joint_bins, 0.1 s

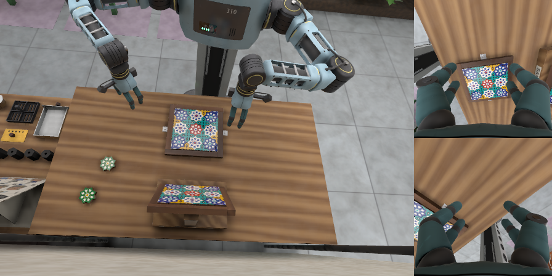R joints 83 74 -81 122 -91 92 -5, 399 -288 132, 0 0 -100, -60 -80 0, 70, tips 19 -43 131, 19 43 131, -19 43 131, -19 -42 131. L joints 85 43 -75 116 -88 102 73, 405 124 180, 1 0 -100, 100 -1 1, 89, tips 19 53 131, 19 -53 131, -19 -53 131, -19 53 131. Torso joints 679. Base. Camera 867 36 897, -42 0 -91, -17 98 8

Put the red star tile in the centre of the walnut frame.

128 128 128 128 128 128 128 160 128 128 128 128 128 128 128 128 128 128 128 128 128 129 129 128 129 128 131 204 128 128 128 128 128 128 128 128 128 128 128 128 128 128 128 128
